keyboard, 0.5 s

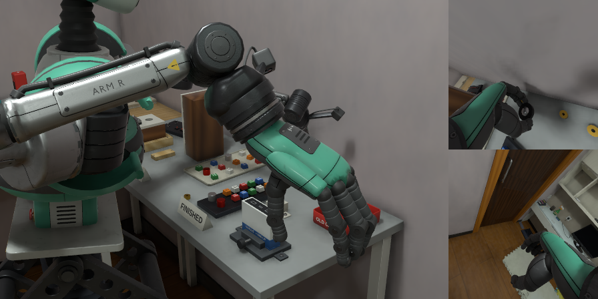R 88 302 470, 1 100 -1, 92 -1 -40, 60, tips 15 9 124, 21 84 125, 4 84 125, -12 85 122, -27 87 109. L 192 575 1278, 0 100 0, -11 0 -99, 32, tips 15 -24 124, 24 -71 125, 6 -71 125, -10 -43 56, -22 -41 51. Base. Camera 645, -1 39 92, 100 3 0

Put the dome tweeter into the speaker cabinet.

L> r92 x15 middle -1 0 -1
